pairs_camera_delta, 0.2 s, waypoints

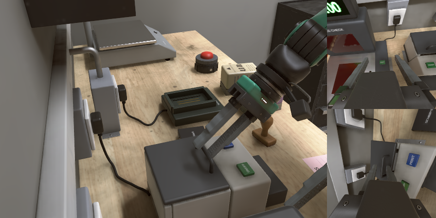R 79 68 534, -66 72 22, 70 48 53, 28. L 184 147 346, -66 72 22, -27 -50 82, 80. Camera 494, -4 -84 -53

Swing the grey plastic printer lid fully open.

R: position x=-1 y=+2 z=+1 rotation rx=+0.0 ry=+0.1 rz=+0.6 | L: position x=+0 y=+0 z=+0
